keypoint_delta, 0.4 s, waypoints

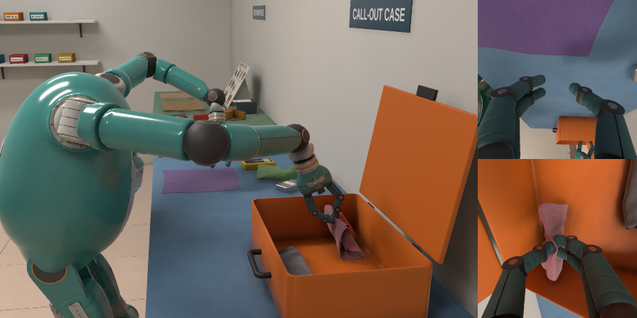R 233 516 1278, 42 91 6, -90 42 -13, 0, tips 0 -13 145, 12 3 147, -12 4 147. L -70 514 1780, 7 91 -41, 99 0 15, 36, tips 0 27 145, 12 -26 146, -12 -26 146. Base. Camera 1419, 0 27 96, 100 1 0

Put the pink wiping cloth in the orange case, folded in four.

R478522498499501499499501499t500522489i500484491m500483492 Lt500500500i500500500m500500500 B500500500
